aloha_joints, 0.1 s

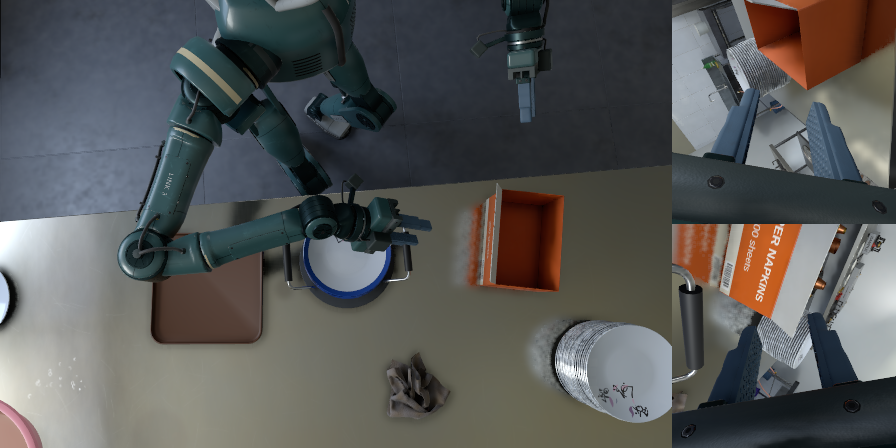R joints 92 71 -90 129 -123 35 -82, 494 -159 1008, 71 53 -46, 0 65 76, 38. L joints 36 43 -17 127 58 -71 70, 502 155 1021, 70 -55 -46, 1 65 -76, 38. Torso joints 318. Base. Camera 466 -337 2000, -10 9 -99, 75 67 -2
[0.631, 0.744, -0.301, 2.213, 1.013, -1.240, 1.223, 0.35, 1.610, 1.231, -1.576, 2.248, -2.139, 0.612, -1.427, 0.34, 0.318, 0.000, 0.000, 0.000]

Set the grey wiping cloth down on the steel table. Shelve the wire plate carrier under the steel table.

[0.631, 0.745, -0.300, 2.214, 1.013, -1.240, 1.224, 0.35, 1.610, 1.231, -1.576, 2.249, -2.139, 0.612, -1.427, 0.34, 0.318, -0.003, 0.013, -0.103]
